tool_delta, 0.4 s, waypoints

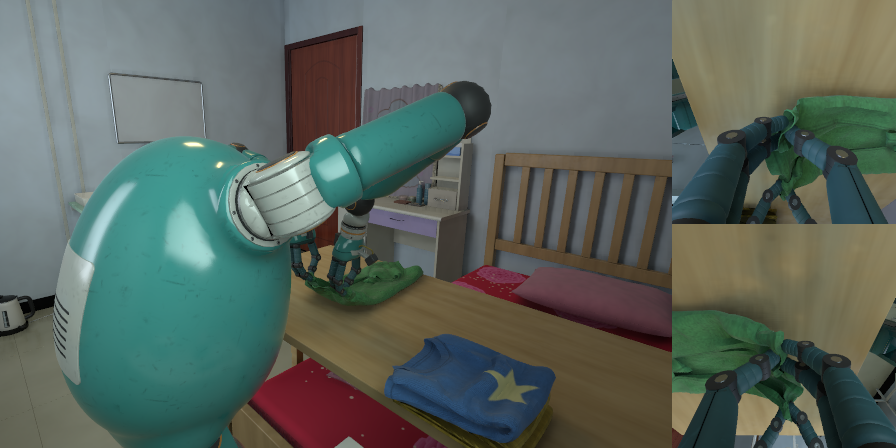R 18 379 868, -14 98 16, -69 2 -73, 0, tips 0 -12 146, 12 5 147, -12 2 147. L -74 380 954, 17 98 -13, 68 -2 73, 0, tips 0 8 146, 12 -3 146, -12 -5 148. Base. Camera 1273, 0 24 97, 100 -1 0

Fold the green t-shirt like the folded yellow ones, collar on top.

R494479472502500499500t500509496i500494497m500492496 L493522472499500500500t500492497i500504499m500509497 B500500500
